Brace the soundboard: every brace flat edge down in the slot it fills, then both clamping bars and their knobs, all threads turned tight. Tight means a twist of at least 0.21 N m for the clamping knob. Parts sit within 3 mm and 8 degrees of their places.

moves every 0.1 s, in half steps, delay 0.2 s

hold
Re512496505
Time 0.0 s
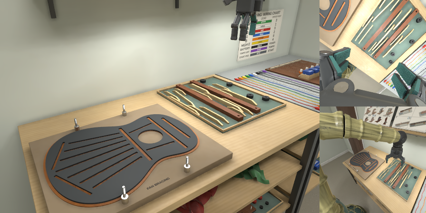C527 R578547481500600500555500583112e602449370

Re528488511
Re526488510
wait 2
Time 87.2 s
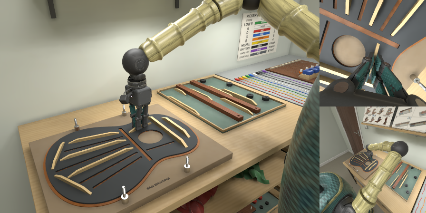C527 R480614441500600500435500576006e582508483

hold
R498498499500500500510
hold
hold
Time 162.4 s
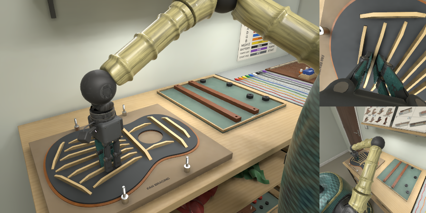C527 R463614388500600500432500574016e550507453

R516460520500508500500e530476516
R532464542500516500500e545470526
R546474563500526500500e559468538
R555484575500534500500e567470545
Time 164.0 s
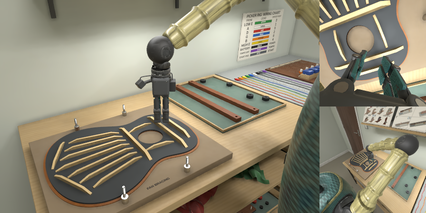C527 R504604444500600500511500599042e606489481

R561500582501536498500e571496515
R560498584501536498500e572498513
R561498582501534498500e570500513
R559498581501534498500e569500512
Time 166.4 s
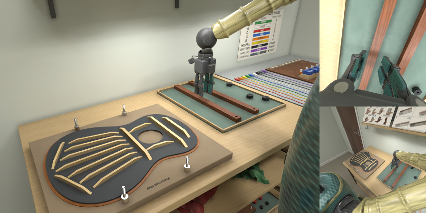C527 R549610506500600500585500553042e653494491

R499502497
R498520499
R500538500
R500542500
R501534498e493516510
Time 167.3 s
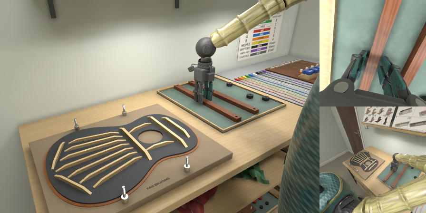C527 R549619506500600500585500553042e650498493

R501500498502500501460
R501500498500500500460
R498500499500500500460
hold
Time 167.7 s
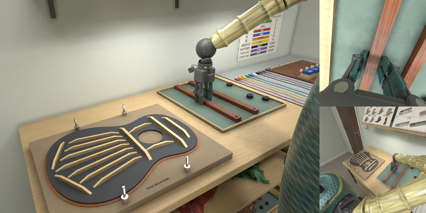C527 R549620506500600500585500553028e650498493

hold
hold
R500476500
R499450497
R495432493e521480486
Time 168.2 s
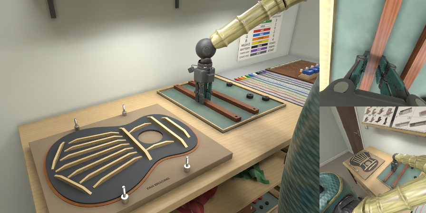C527 R549618506500600500585500553028e650497492

R488428484e513478484
R470430468e491468479
R452434450e469464477
R438450433e449464477
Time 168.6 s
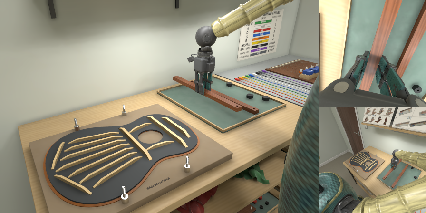C527 R545603503500600500585500553028e652491489

R431470425e434470479
R428486423e427476479
R428494423499498502500e424482480
R426498422e421484478
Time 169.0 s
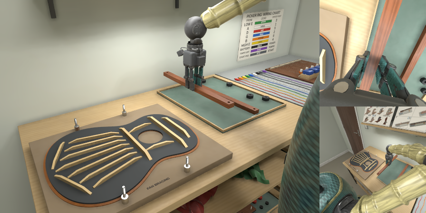C527 R531596487501600500585499553028e638484483

R427500420e419486477
R426500422e418488475
R428500423e419490473
R428500423e420494471
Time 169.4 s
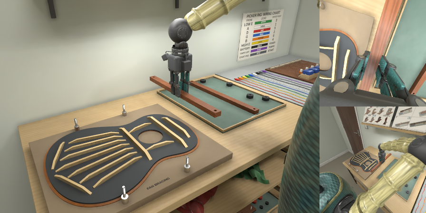C527 R517596472500600501585499553028e625481479

R426500422e420496467
R427500420500498500500e420498464
R427498420e422500463
R428500423e423502461
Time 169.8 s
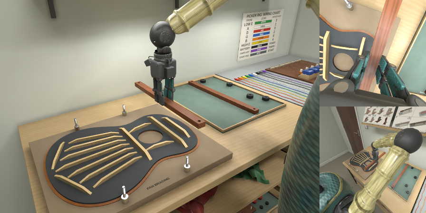C527 R499596453501600501584499554028e602479470

R427500425e425502458
R426498422e426504456
R427498420499498502500e429508455
R429500421e430512453
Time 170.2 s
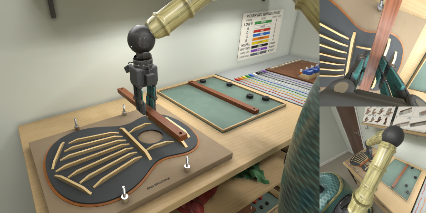C527 R483596435501600500584499554028e584480460

R428500423e431514452
R428498423e431516450
R428500423e432518448
R428504423e432522445
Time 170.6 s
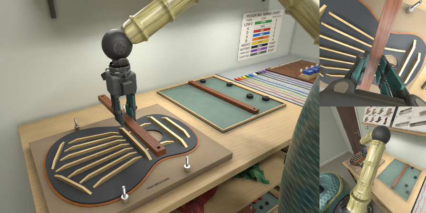C527 R467596418501600500584499555028e568483450

R430508427e435524447
R444512439499498502500e448524457
R462512457e464520470
R480510478e479514484
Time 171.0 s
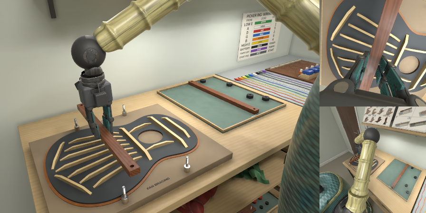C527 R452598402501600500583499555028e554488438

R492508494e489506494
R498504499e496502500
R500500500e499502502
hold
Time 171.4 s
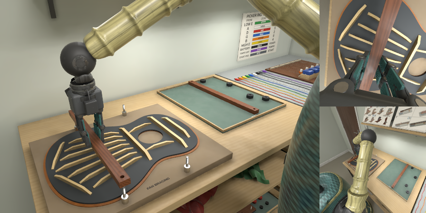C527 R449600399500600500583500555028e551490436

hold
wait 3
R502500501
hold
hold
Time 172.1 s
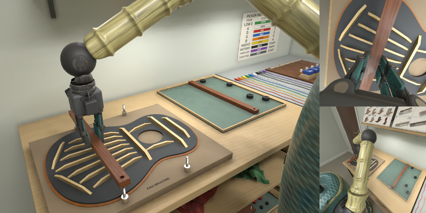C527 R449600399500600500583500555028e551490436

hold
R500506500
R500514500
R500514500
R500510500
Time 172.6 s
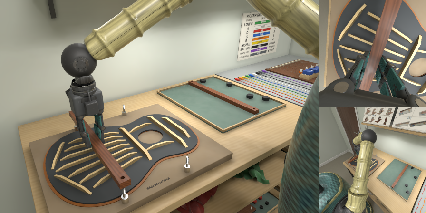C527 R449601399500600500583500555028e551491436

R500506500
R500504500500502500500
hold
R500502500502500501500
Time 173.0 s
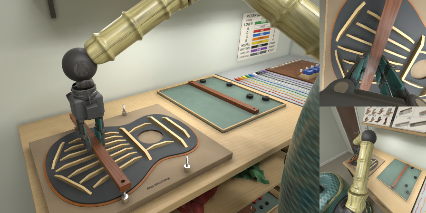C527 R449603400500600500584500555028e550492436

R500504500
hold
R500502500
hold
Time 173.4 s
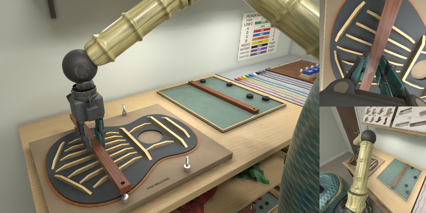C527 R449604400500600500583500555028e550491435

hold
hold
R500512500
R500524500
R500526500
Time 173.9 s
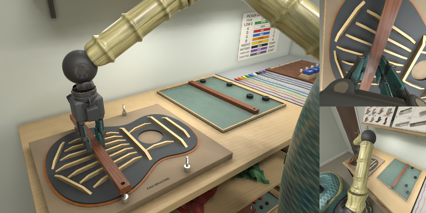C527 R449605400500600500583500555028e549492435

R500520500e494514508
R502514501500500500500e495512509
R502508501e496506503
R500502500e498500499
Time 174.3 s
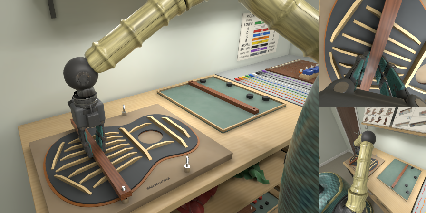C527 R449610399500600500584500555028e548495436

hold
hold
hold
R500500500500500500510
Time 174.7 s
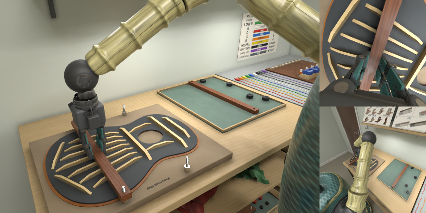C527 R449611400500600500583500555028e548495436

R500500500500500500509
hold
hold
hold
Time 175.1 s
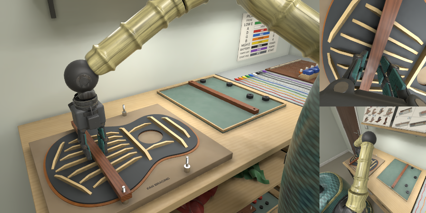C527 R449611400500600500583500555037e548495437

hold
R501476498
R504452502500500500505
R521452520
R542470540e543474534
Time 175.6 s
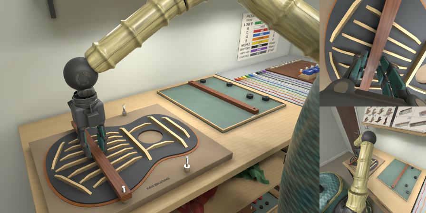C527 R449606400500600500583500555037e550492436

R557482560e555474550
R568490568e562474553
R575494572e567476554
R576498574e569480553
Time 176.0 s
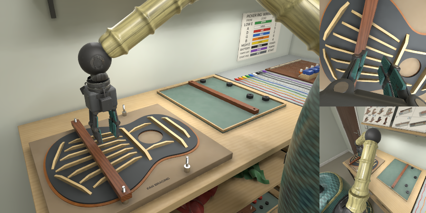C527 R461601412500600500583500555042e561486445

R573500575e570482551
R573500575e569484548
R574498573e572486547
R574498573e573490546
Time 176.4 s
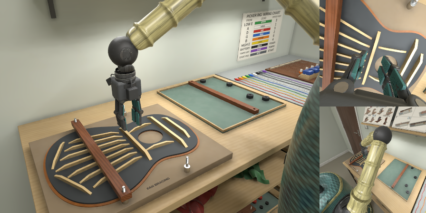C527 R477601428499600500583501555042e577482457

R574498573e574492544
R574500573e575494542
R574500573e577496539
R574500573e578500537
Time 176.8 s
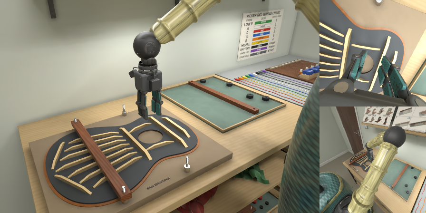C527 R494601444499600500583501555042e594480467

R574498573e580502536
R574498573e580502533
R573500575e581506532
R573500575e582508530
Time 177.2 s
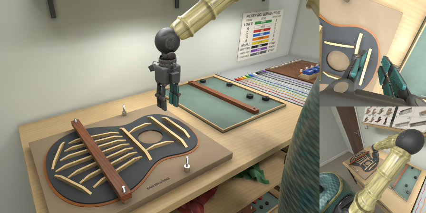C527 R511601461500600500583501555042e612480475

R574498573e582510525
R574498573e583512524
R572500573e582516521
R572500573e581516518
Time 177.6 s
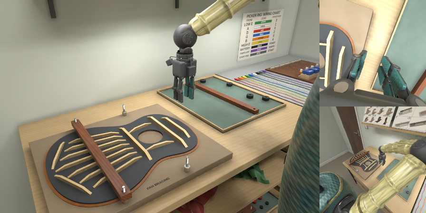C527 R527601477500600500583501555042e631483482

R574500573e580518515
R574498573e581520514
R573498575e578524512
R571500574e575524508
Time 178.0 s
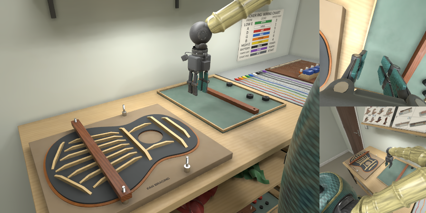C527 R544601494500600500583501555042e650487486

R571502574e573526507
R572504573e570528505
R569512571e562530506
R563520565e553532508
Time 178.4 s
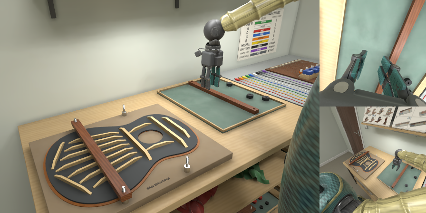C527 R560602510500600500583501555042e667494488

R545528547
R528532528
R511522513
R503512504
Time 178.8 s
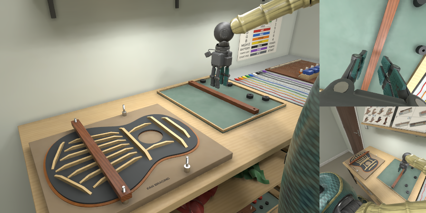C527 R571608521500600500583500555042e676500490

R500504500
hold
hold
hold
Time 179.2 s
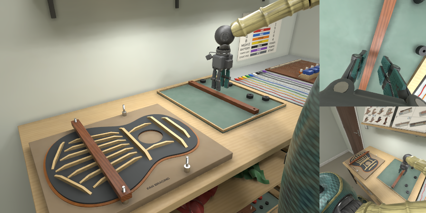C527 R571609522500600500583500555042e675500490

hold
R498500499
R496500498
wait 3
R501520498
R501540498
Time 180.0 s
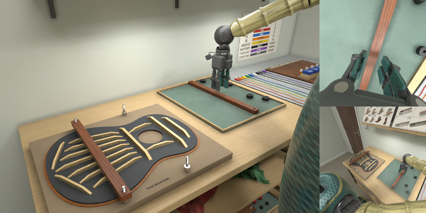C527 R571609521500600500583500555042e675500490

R500542500e492518514
R498532499
R501524498
R499514497
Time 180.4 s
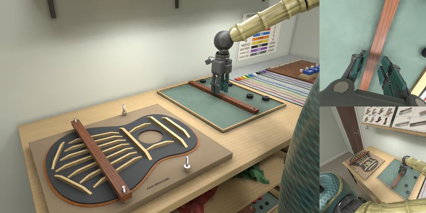C527 R571617521500600500583500555042e673503492

R498506499
hold
hold
R501498498500500500460
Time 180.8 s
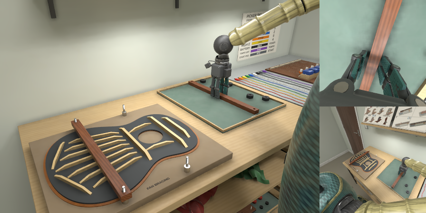C527 R571620521500600500583500555042e672504493

R501500498500500500460
R498500499500500500460
R498500499
hold
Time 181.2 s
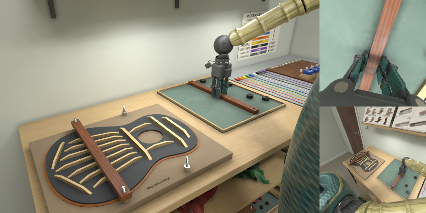C527 R571620521500600500583500555028e672504493

hold
R501476498
R499452497
R495432493e516482483
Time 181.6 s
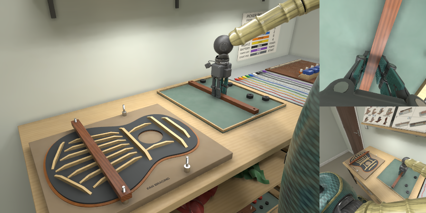C527 R571618521500600500583500555028e673503492

R486426484e511478483
R470428466e492466480
R454434446e472458480
R438450429e457458484
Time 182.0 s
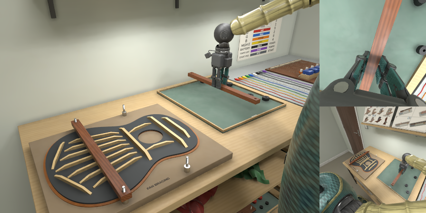C527 R568603518500600500583500555028e674497488

R431470420e441462487
R430488419e433466489
R431496418e430470490
R429498417e427472488
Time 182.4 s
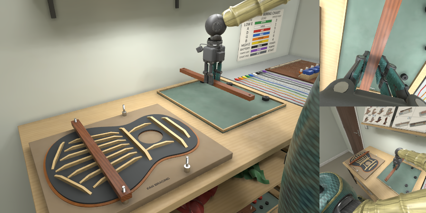C527 R554596501501600500583499555028e662488485

R429498417e423474486
R429500417e423476484
R429500417e421478483
R429500417e420480480
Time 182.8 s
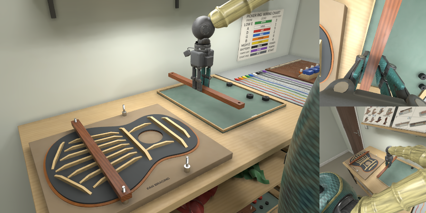C527 R538596483501600500583499555028e644482481

R429498417e417480476
R429498417e418482475
R428500419e418486472
R428502419e418490467
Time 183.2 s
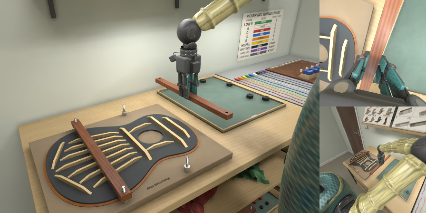C527 R525596467501600500583499555028e630478477

R429500417e419492466
R429498417e420494464
R428500419e419496461
R429504417e419500461
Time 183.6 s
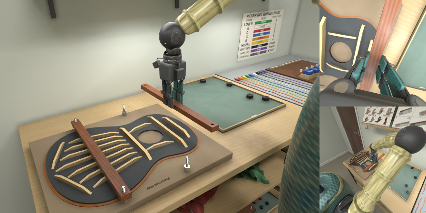C527 R507596446501600500583499555028e607475468

R431506420e421502460
R443510436e435506465
R458514455e453508477
R479512475e473508490
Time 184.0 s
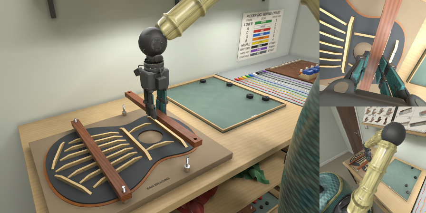C527 R494597431501600500583499555028e593474461

R491508491
hold
hold
R500500500
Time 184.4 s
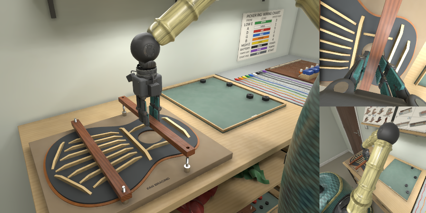C527 R490599426500600500583500555028e586476457

hold
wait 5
R500508500
R500516500
R500516500
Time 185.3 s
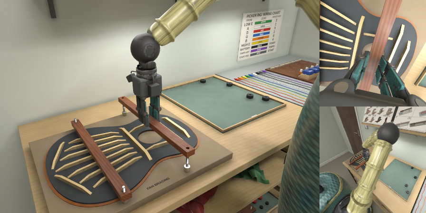C527 R490600426500600500583500555028e586476457

R500510500
R500504500
R500502500500498500500
R500502500
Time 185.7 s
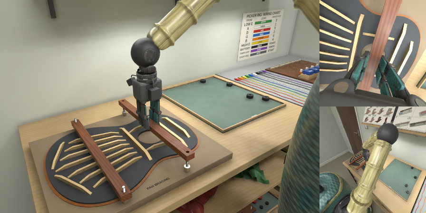C527 R490603426500600500583500555028e584477457

R500502500500500500500
R501504498
R501504498
R500502500
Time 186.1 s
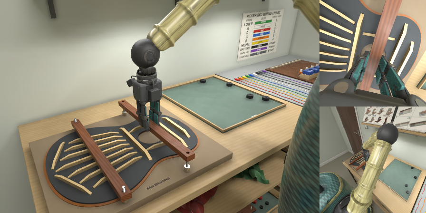C527 R490604426500600500583500556028e584477457

hold
hold
R500512500
R500524500
R500526500e487510502
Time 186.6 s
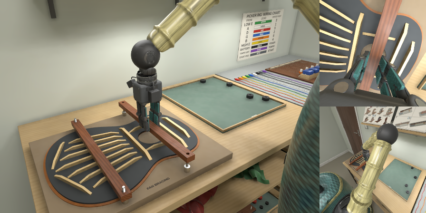C527 R490605427500600500583500556028e583478457

R501520498e491508504
R501512498e495506502
R500506500e496504500
R500502500e498502499
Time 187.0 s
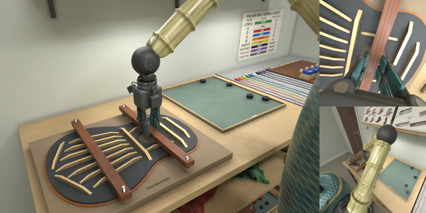C527 R490610426500600500583500556028e580480458

hold
hold
hold
R500500500500500500510
R500500500500500500509
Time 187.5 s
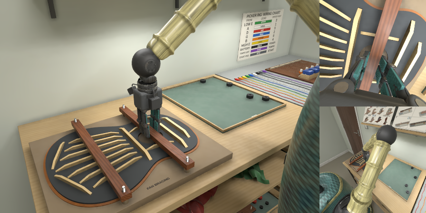C527 R490611427500600500583500556028e580480458

hold
hold
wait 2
R501476498
R504454502500500500509e526482502
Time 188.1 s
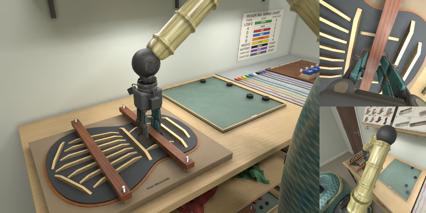C527 R490611427500600500583500556037e580480458

R523454517500490500500e546486520
R546470536500480500500e563494538
R568484552500472500500e579500551
R577490559500466500500e588506556
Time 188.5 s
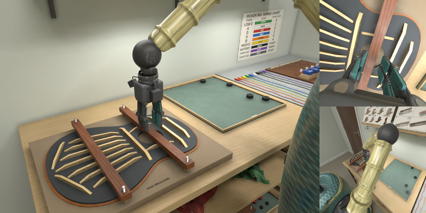C527 R493603429500600500580500560046e590477462

R582496559500464500500e592512558
R581498561501462498500e593518556
R581500561501462498500e594522553
R582500562499462497500e599524548
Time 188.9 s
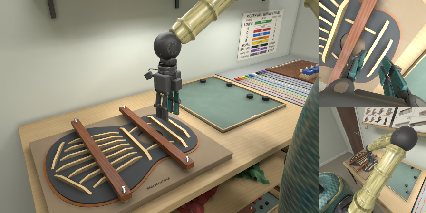C527 R510601442499600500562501578046e610479474

R582500562499464497500e601526545
R581500561501464498500e603530541
R581500561501462498500e604534535
R583500562501462498500e607536530
